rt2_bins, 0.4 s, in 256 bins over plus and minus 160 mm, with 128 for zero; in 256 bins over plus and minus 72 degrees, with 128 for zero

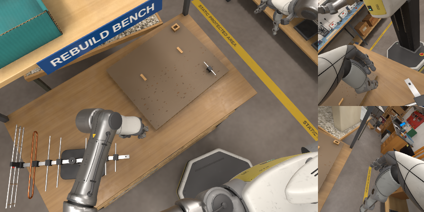R 632 -297 276, 0 0 -100, 100 0 0, 104, tips 9 -10 133, 25 112 135, 7 113 135, -11 113 131. L 422 377 199, -1 2 -100, 26 97 1, 24, tips 15 -30 134, 26 -71 135, 6 -71 135, -11 -43 71. Base. Camera 231 357 1098, 28 -12 -95, -39 -92 0

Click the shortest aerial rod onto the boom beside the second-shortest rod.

0 128 128 128 128 128 128 0 128 128 128 128 128 128 128 128 128 128 128 128 157 60 113 128 127 137 193 128 128 128 128 128 128 128 128 128 128 128 128 128 128 128
